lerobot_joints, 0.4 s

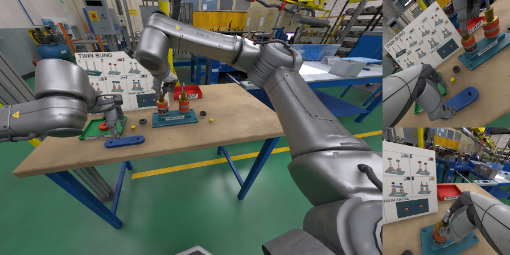R joints 98 46 -65 93 -117 99 -65, 676 -62 132, 27 26 -93, 70 -72 0, 9, tips 16 32 134, 17 66 135, 7 49 68, -11 46 60. L joints 82 60 -61 136 65 -91 86, 565 113 72, 0 0 -100, -100 10 0, 34, tips 13 -16 134, 16 -85 135, 6 -47 80, -11 -44 71. Torso joints 511. Base. Camera 137 -26 371, 74 -24 -63, -30 -95 0
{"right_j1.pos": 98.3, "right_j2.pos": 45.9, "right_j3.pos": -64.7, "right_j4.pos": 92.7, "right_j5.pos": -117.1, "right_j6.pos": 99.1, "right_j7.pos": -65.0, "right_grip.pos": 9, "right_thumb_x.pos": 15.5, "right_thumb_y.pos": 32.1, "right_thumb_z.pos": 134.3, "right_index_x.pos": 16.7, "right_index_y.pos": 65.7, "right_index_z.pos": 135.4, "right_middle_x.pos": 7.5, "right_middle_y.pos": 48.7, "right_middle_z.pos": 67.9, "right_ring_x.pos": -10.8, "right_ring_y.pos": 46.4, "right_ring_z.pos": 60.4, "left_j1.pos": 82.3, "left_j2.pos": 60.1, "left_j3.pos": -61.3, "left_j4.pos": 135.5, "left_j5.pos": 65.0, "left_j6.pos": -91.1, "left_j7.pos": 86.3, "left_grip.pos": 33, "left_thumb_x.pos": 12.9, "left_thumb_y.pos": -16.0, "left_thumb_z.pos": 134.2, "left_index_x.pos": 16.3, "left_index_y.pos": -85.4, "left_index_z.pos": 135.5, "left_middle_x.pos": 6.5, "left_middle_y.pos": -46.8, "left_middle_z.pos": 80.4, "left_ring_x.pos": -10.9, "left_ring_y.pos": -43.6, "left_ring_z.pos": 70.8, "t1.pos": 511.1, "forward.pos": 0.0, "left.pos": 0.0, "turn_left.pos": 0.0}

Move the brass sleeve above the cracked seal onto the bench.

{"right_j1.pos": 101.0, "right_j2.pos": 46.1, "right_j3.pos": -63.7, "right_j4.pos": 90.4, "right_j5.pos": -115.2, "right_j6.pos": 100.4, "right_j7.pos": -67.4, "right_grip.pos": 0, "right_thumb_x.pos": 17.5, "right_thumb_y.pos": 52.2, "right_thumb_z.pos": 128.2, "right_index_x.pos": 19.9, "right_index_y.pos": 46.5, "right_index_z.pos": 127.9, "right_middle_x.pos": 7.4, "right_middle_y.pos": 48.8, "right_middle_z.pos": 67.7, "right_ring_x.pos": -10.8, "right_ring_y.pos": 47.1, "right_ring_z.pos": 60.1, "left_j1.pos": 82.5, "left_j2.pos": 59.8, "left_j3.pos": -61.3, "left_j4.pos": 135.4, "left_j5.pos": 65.1, "left_j6.pos": -91.3, "left_j7.pos": 86.4, "left_grip.pos": 44, "left_thumb_x.pos": 11.9, "left_thumb_y.pos": -7.8, "left_thumb_z.pos": 134.2, "left_index_x.pos": 16.3, "left_index_y.pos": -93.7, "left_index_z.pos": 135.5, "left_middle_x.pos": 6.5, "left_middle_y.pos": -46.8, "left_middle_z.pos": 80.5, "left_ring_x.pos": -10.9, "left_ring_y.pos": -43.8, "left_ring_z.pos": 70.6, "t1.pos": 511.2, "forward.pos": 0.0, "left.pos": 0.1, "turn_left.pos": 0.0}
